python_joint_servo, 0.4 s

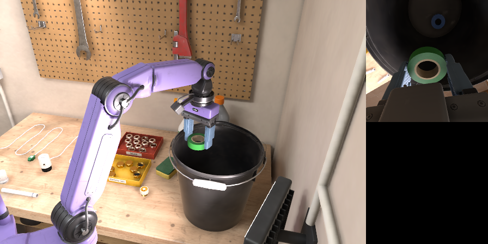R joints 8 -19 22 76 -1 84 -10, 519 61 290, -5 -2 -100, 37 -93 0, 60. Camera 98 -539 796, 45 73 -52, 85 -52 0
arm.servo_j([0.132, -0.339, 0.388, 1.331, -0.010, 1.473, -0.171])
arm.gripper.move(0.060)

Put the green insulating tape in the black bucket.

arm.servo_j([0.141, -0.328, 0.504, 1.361, -0.011, 1.329, -0.178])
arm.gripper.move(0.050)
